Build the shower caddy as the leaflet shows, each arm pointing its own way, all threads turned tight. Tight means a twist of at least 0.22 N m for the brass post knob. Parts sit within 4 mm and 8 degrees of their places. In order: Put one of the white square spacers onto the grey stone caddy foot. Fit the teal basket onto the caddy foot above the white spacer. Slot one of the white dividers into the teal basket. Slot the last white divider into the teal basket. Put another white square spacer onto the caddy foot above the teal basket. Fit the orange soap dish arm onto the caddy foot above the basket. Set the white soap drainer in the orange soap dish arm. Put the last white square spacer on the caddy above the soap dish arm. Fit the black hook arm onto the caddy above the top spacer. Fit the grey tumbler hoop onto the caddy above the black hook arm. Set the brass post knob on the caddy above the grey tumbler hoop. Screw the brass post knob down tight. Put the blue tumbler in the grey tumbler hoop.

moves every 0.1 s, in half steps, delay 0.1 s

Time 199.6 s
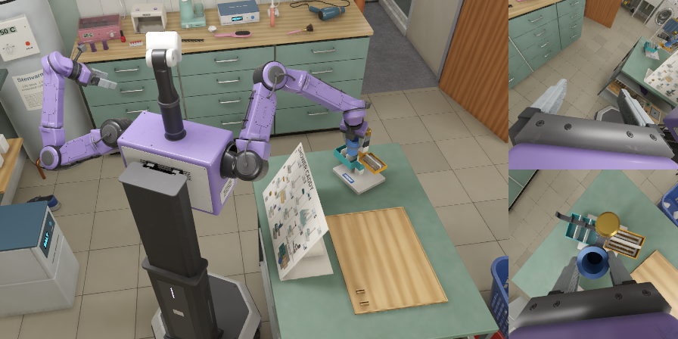C545 R590802588517594530588500452052e508710564 L352756633569562539556490418094e311788560

hold
hold
hold
hold
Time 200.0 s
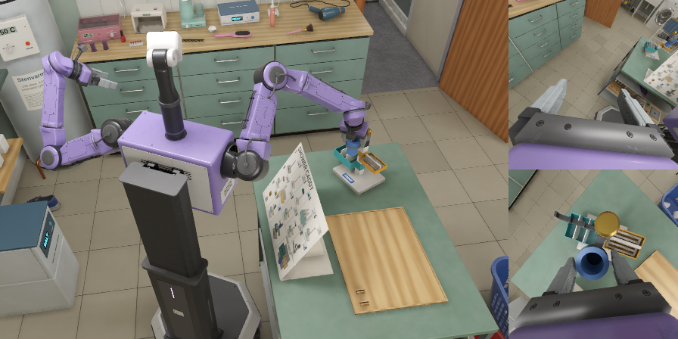C545 R590803588517594530588500452064e508710564 L353756633568562539556490418094e311788560

R498498501
R498494501
R496476493
R493452486
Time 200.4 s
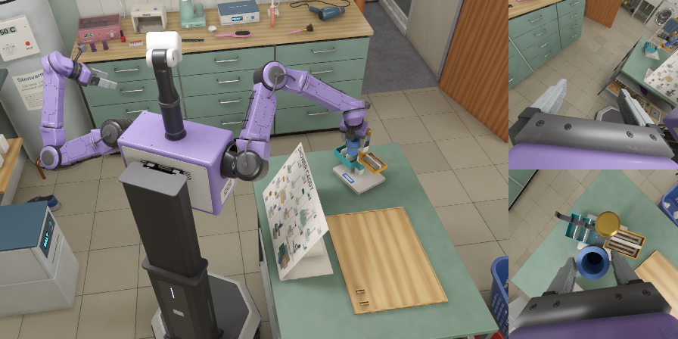C545 R590802588517594530588500452064e508709564 L353756633568562539556490418094e311788560

R483420477
R474400473e448462473
R466390475e440462473
R466394479
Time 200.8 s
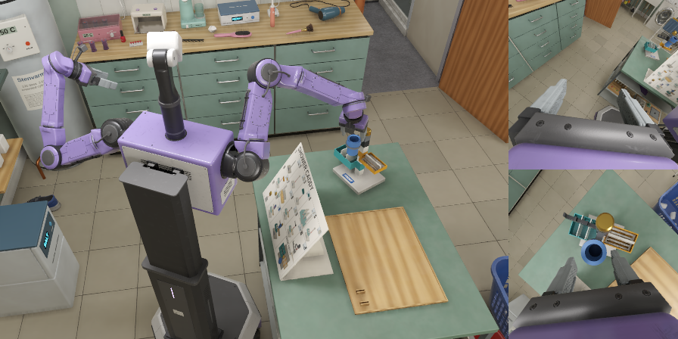C545 R586787584517594530588500452064e500703560 L353756633568562539556490418094e311788560

R470414486
R479436491
R487464493
hold
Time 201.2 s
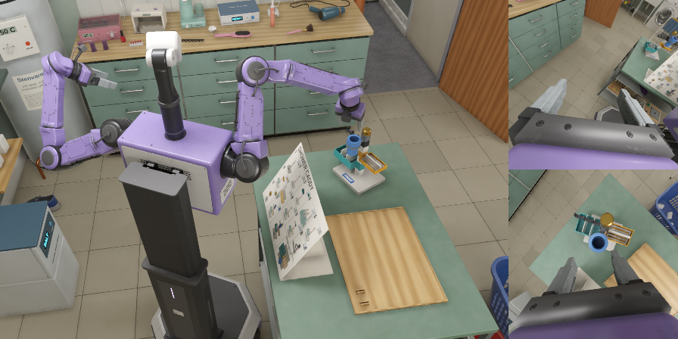C545 R582775583517594530588500452064e493699556 L353756633568562539556490418094e311787560

hold
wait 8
R500498500
hold
hold
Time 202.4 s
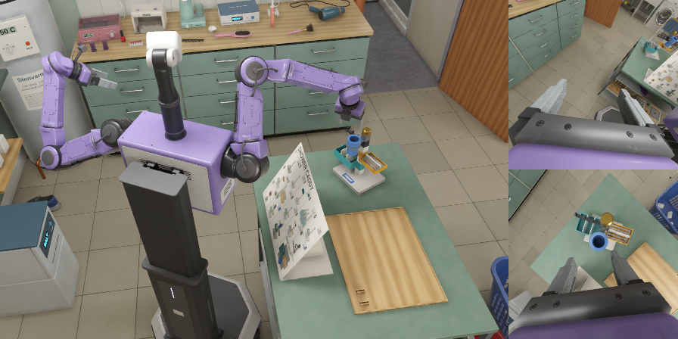C545 R582775582517594530588500452064e493699556 L353756633568562539556490418094e311787560

R500500500
hold
hold
